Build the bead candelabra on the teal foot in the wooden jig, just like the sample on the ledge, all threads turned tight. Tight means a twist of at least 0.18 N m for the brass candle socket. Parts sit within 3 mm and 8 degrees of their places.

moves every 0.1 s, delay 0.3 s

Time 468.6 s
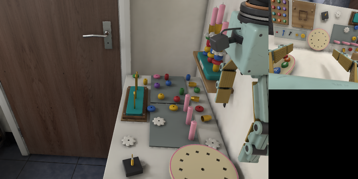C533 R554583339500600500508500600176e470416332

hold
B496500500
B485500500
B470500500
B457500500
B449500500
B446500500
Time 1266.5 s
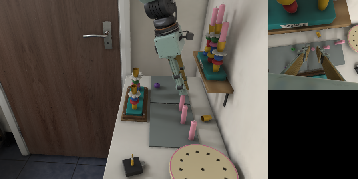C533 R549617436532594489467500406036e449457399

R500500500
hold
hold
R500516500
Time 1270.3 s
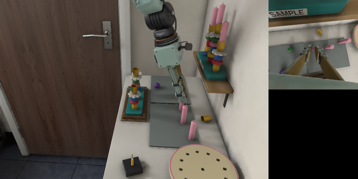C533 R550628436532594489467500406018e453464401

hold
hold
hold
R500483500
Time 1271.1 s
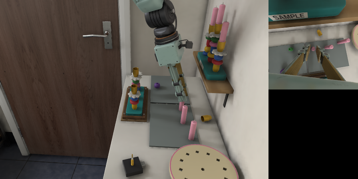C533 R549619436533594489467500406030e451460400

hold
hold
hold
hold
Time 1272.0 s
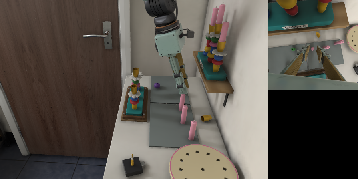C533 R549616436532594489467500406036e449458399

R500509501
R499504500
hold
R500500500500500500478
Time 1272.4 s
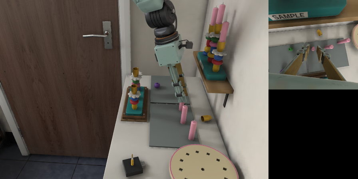C533 R550627436532594488467500406036e453464401

hold
hold
hold
hold
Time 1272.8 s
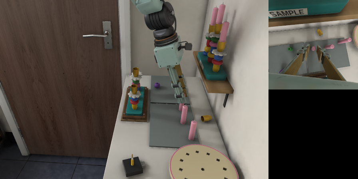C533 R549628437532594488467500406034e453464402

hold
R500500500500500500493
R500500500500500500504
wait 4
R500492500
R500486499
R499491499
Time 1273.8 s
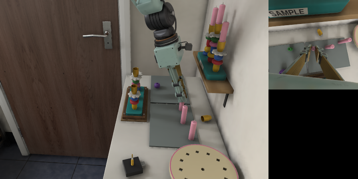C533 R549628436532594488467500406018e453464402

R500503499
R501510500
R500509500
R500506500
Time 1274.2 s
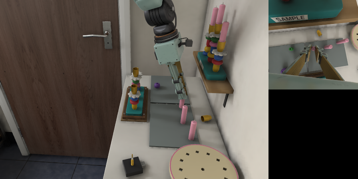C533 R549625436532594489467500406018e452462401

hold
hold
hold
R500500500500500500511
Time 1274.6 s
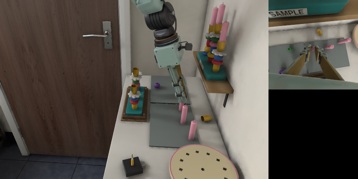C533 R549628436532594488467500406018e453464401

hold
hold
hold
hold
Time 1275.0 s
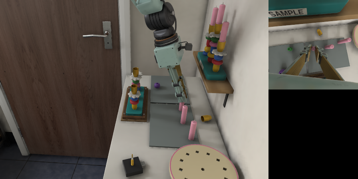C533 R549628436532594488467500406025e453464401

hold
R500483500
R500468500500500500506
R499466500
R500480501
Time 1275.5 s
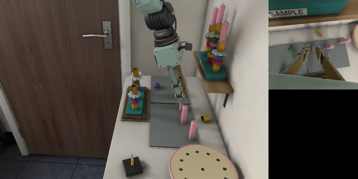C533 R550626436532594488467500406030e452462401

R500493500
hold
hold
hold
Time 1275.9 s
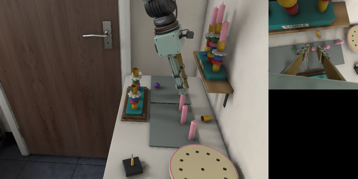C533 R549616436532594489467500406036e449456399

hold
hold
R500515500
R500530500
R501533500
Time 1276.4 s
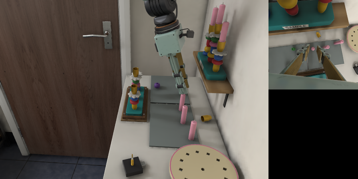C533 R549616436532594489467500406036e449456399

R500523500
R500510500
hold
hold
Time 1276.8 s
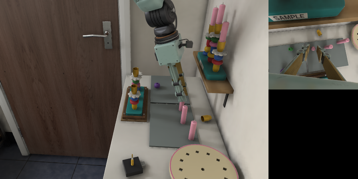C533 R550627436532594488467500406036e452463401

R500499500501500500478
hold
R500500500500500500500
hold
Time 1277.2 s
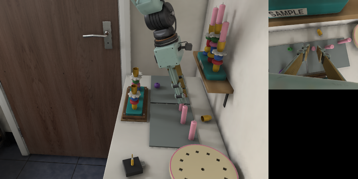C533 R549628436532594489467500406035e453464401

hold
hold
R500500500500500500493
R500500500500500500504
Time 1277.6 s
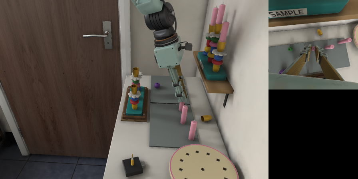C533 R550628436532594489467500406018e453464401

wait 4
R500491500
R500484500
R499490499
R500504500
R501512500
R500510500
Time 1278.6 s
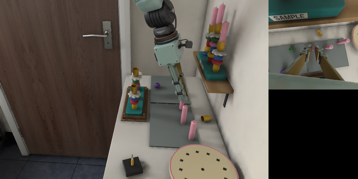C533 R549624436532594489467500406018e451461400

R500506500
hold
hold
R500500500500500500511
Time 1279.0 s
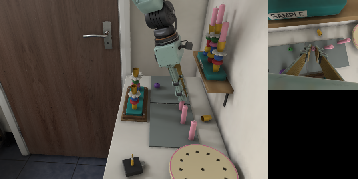C533 R549628436532594489467500406018e453464401

hold
hold
hold
hold
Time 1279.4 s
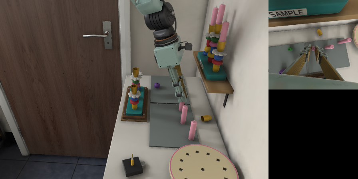C533 R549628436532594489467500406025e453464401

hold
hold
R500483500
R500468500500500500506
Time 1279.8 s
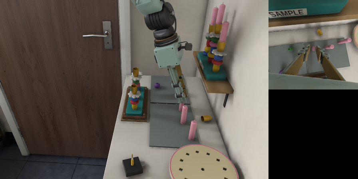C533 R549628436532594489467500406030e453464401

R499466500
R500480500
R500493500
hold
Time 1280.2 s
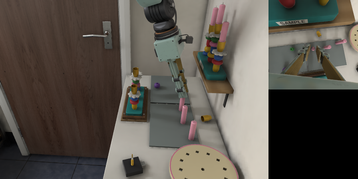C533 R549617436533594489467501406036e449457399

hold
hold
hold
R500500500
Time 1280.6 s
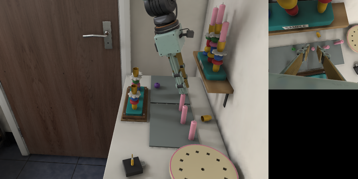C533 R549616436532594489467500406036e449456399

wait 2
R500515500
R500530500
R501533500
R500522499
R500509500
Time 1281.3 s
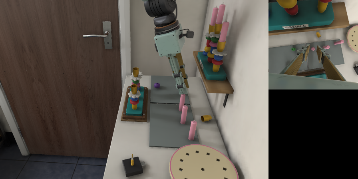C533 R549619436532594489467500406036e451460400

hold
R500501500
R500500500500500500478
hold
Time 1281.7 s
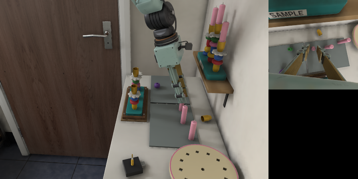C533 R550628436532594489467500406036e453464401

hold
hold
hold
hold
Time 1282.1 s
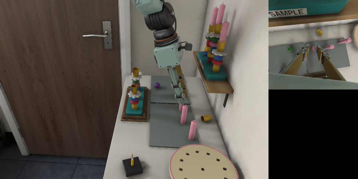C533 R549628436532594489467500406027e453464401

hold
R500500500500500500493
R500500500500500500504
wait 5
R500491500
R500484500
R499490500
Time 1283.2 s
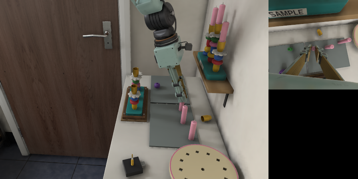C533 R550628436532594489467500406018e453464401

R500504500
R501511500
R500510500
R500506500
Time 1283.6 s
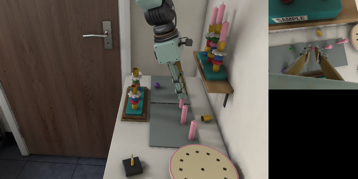C533 R549625436532594489467500406018e452462401

R500503500
hold
hold
R500500500500500500511
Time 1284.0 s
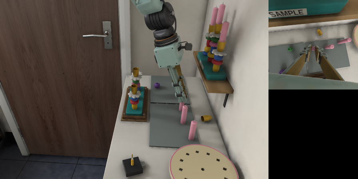C533 R549628436533594489467500406018e453464401

hold
hold
hold
hold
hold
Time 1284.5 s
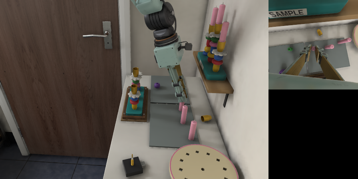C533 R549628436533594489467500406029e453464401

hold
hold
hold
hold
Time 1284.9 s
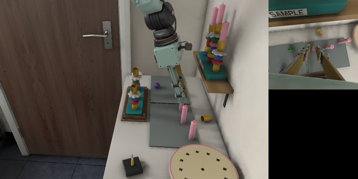C533 R549628436533594489467500406030e453464401

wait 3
R500483500
R500468500500500500506
R499467499
R500481500500500501500
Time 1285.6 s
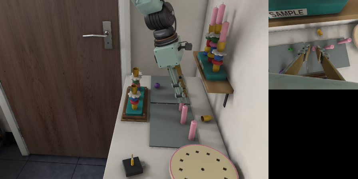C533 R550626436533594489467500406030e452462401

R500493500
hold
hold
hold
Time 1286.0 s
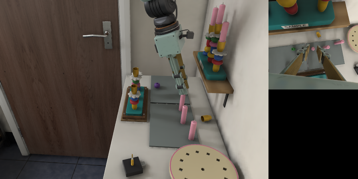C533 R549616436532594489467500406036e449456399

hold
hold
R500515500
R500530500
R501533500
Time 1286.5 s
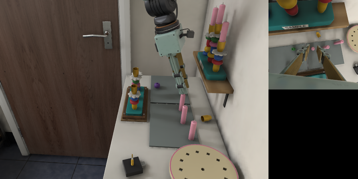C533 R549616436532594489467500406036e449456399

R500522499
R500509500
R500505500
hold
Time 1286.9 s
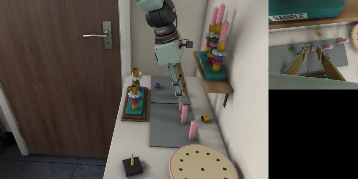C533 R550627436532594488467500406036e453463401

R500500500500500500478
R500500500
hold
hold
hold
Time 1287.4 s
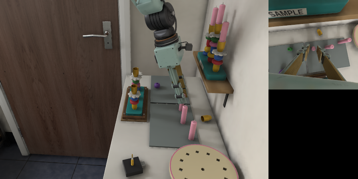C533 R550628436532594489467500406036e453464401

hold
hold
R500500500500500500493
R500500500500500500504
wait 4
R500491500
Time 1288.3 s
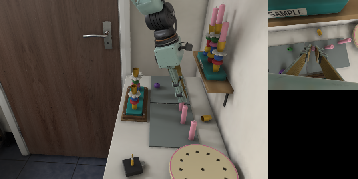C533 R550628436532594489467500406018e453464401

R500484500
R499490500
R500504500
R501511500
R500510500
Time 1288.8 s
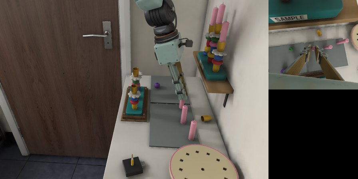C533 R549624436532594489467500406018e451461400

hold
R500503500
hold
hold
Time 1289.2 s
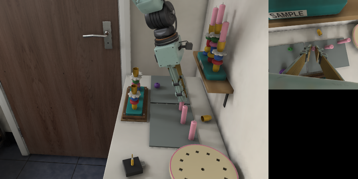C533 R549628436532594488467500406018e453464401

R500500500500500500511
hold
hold
hold
hold
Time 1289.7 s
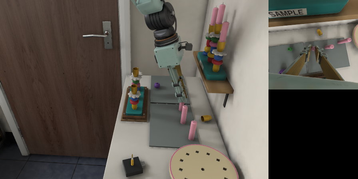C533 R549628436532594489467500406019e453464401

hold
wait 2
R500483500
R500468500500500500506
R499467500
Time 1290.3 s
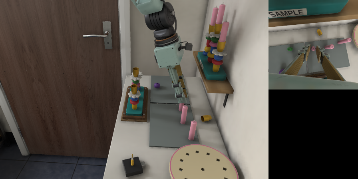C533 R549628436532594489467500406030e453464401

R500480501
R500493500
hold
hold
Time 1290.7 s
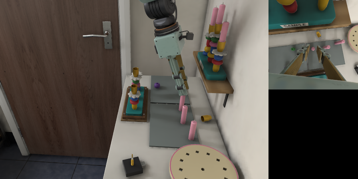C533 R549617436532594489467500406036e449457399

hold
hold
hold
R500515500
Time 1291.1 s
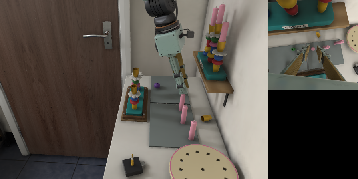C533 R549616436532594489467500406036e449456399

R500529500
R501533500
R500523500
R500510500
hold
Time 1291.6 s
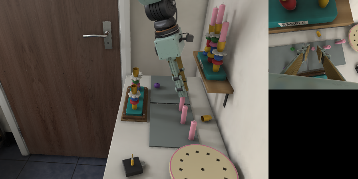C533 R549624436532594488467499406036e452462401

hold
R500500500500500500478
hold
hold
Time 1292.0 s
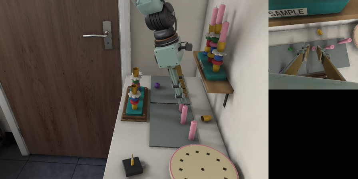C533 R549628436532594489467500406036e453464401

hold
hold
hold
R500500500500500500493
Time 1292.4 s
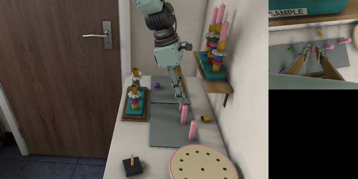C533 R550628436532594488467500406019e453464401

R500500500500500500504
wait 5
R500490500
R500484500
R499490500
R500505500
R501511500
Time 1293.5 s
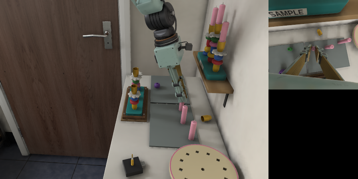C533 R550626436533594489467500406018e452462401

R500510501
R500506501
R500503500
hold
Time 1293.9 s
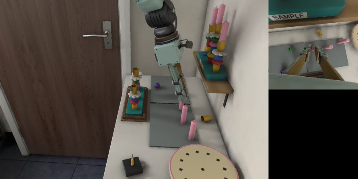C533 R549627436532594488467500406018e453464401

hold
R500500500500500500511
hold
hold
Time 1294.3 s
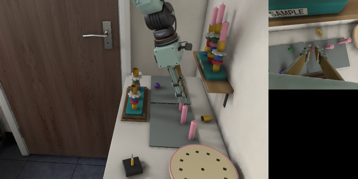C533 R549628436532594488467500406018e453464401

hold
hold
hold
R500483500
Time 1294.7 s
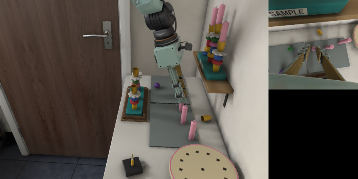C533 R549628436532594489467500406030e453464401

R500467500500500500506
R499466500
R500480500
R500493499
hold
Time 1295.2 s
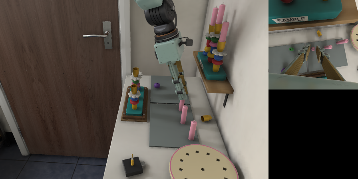C533 R549617436533594489467500406036e449457399

hold
hold
hold
hold
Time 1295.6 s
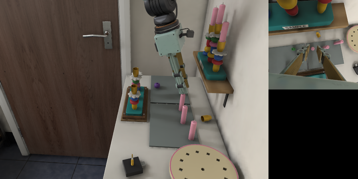C533 R549616436532594489467500406036e449456399

R500516501
R500530501
R501533501
R500522500
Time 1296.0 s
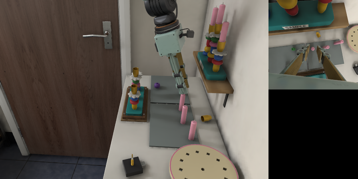C533 R549617436532594489467500406036e449458399

R500510500
hold
hold
R500500500500500500478
